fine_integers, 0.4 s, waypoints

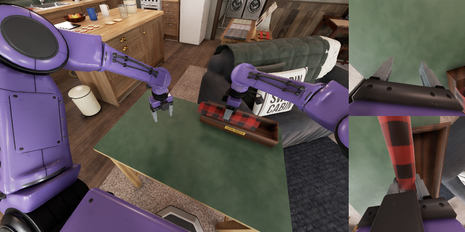R 614 -65 122, 3 0 -100, 100 -7 3, 42. L 507 231 104, 0 -1 -100, 76 -64 0, 70. Base. Camera 124 27 590, 62 23 -75, 35 -94 0
61435,-6485,12198,22822,21321,334,4183,50695,23074,10434,28461,13224,-87,7024,0,0,0

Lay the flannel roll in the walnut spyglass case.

67292,-13726,12610,22806,20466,1010,3191,50689,23079,10429,28463,13225,-87,7024,-1,-1,0
